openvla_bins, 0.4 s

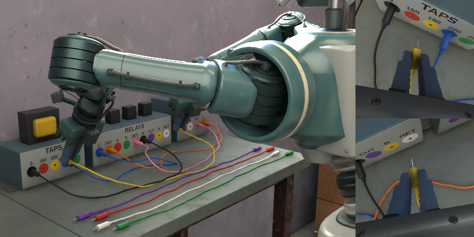R 4 24 1498, -30 75 59, 81 -13 58, 12. L -268 96 1218, -43 78 47, 53 -20 82, 12. Base. Camera 1253, 0 -97 -24

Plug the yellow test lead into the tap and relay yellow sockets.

107 146 136 128 98 120 0 117 143 145 128 159 137 0 128 128 128
